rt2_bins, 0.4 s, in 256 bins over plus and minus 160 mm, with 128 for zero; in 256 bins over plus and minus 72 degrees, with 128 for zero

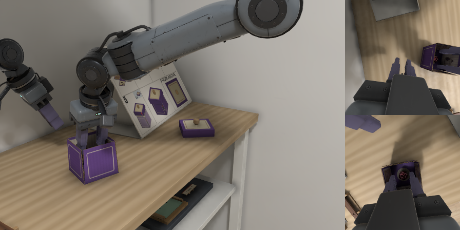R 305 15 73, 25 18 -95, 60 -80 0, 39. L 391 123 101, 28 -38 -88, -81 -59 0, 18. Base. Camera -436 -154 410, 94 -4 -33, -4 -100 0

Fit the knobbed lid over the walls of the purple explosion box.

0 128 128 166 128 128 128 150 128 128 128 128 128 128 207 128 128 128
